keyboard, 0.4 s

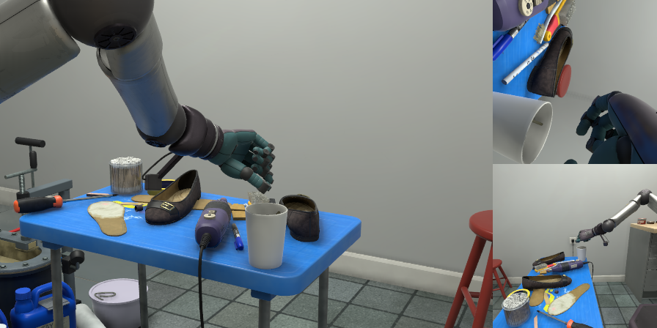R 50 282 1039, 83 55 -11, 12 1 99, 17, tips 17 25 106, 17 70 108, 6 43 74, -10 40 66, -21 39 59. Camera 424, 0 23 97, 100 -1 0

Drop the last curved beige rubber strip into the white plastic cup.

> a2 r29 w1 i2 j16 x1
